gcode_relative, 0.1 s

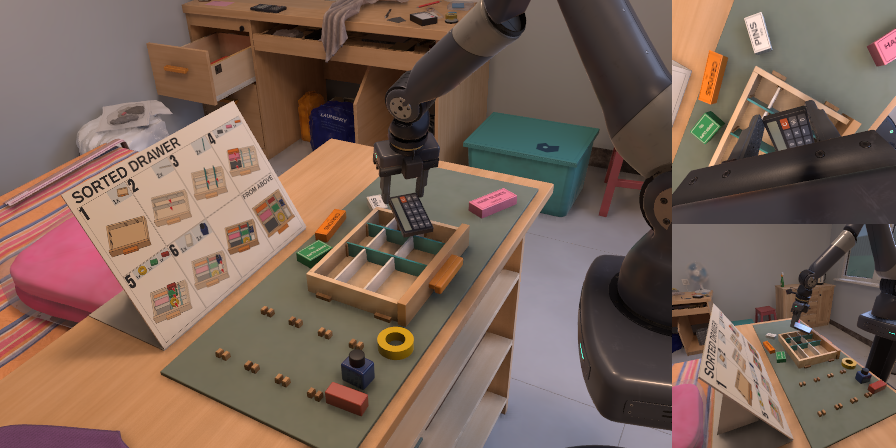R 490 -268 118, 12 -23 -97, -87 -48 1, 57. Base. Camera 284 801 741, 26 -81 -53, -96 -26 -7

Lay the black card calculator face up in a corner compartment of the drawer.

G91 G1 X-4.5 Y20.3 Z0.2 A-1.6 B-0.6 C-6.6 S52.5
